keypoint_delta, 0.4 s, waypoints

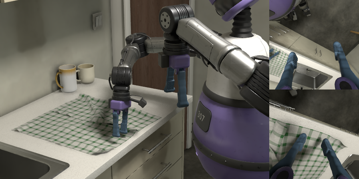R -72 724 1497, -6 98 -20, -43 -21 -88, 44. L 101 435 1116, 0 100 0, 23 0 -97, 100. Camera 763, -1 35 94, 100 2 0

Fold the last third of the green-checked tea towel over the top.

R482457476503497529503510526 L500500500
